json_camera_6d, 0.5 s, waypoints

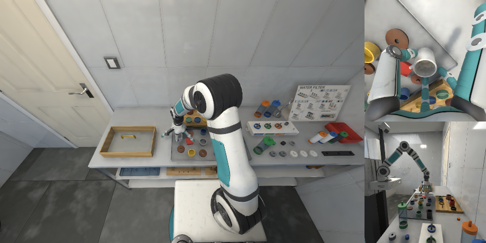R -26 103 898, 0 64 77, 17 -76 63, 63, tips 0 -39 147, 113 -36 129, 23 32 147, -23 32 147, -112 -36 129. Base. Camera 820, 0 -64 -77
{"arm": {"position": [-0.026, 0.103, 0.898], "rotation": [-0.985, -0.131, 0.113, 0.173, -0.757, 0.630], "gripper": 0.063, "thumb": [0.000, -0.039, 0.147], "index": [0.113, -0.036, 0.129], "middle": [0.023, 0.032, 0.147], "ring": [-0.023, 0.032, 0.147], "little": [-0.112, -0.036, 0.129]}, "base": [0.000, 0.000, 0.000]}

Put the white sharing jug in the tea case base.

{"arm": {"position": [-0.026, 0.103, 0.898], "rotation": [-0.982, -0.144, 0.119, 0.187, -0.754, 0.630], "gripper": 0.034, "thumb": [0.000, -0.030, 0.147], "index": [0.112, -0.036, 0.129], "middle": [0.017, 0.024, 0.147], "ring": [-0.018, 0.024, 0.147], "little": [-0.112, -0.036, 0.130]}, "base": [0.000, 0.000, 0.000]}
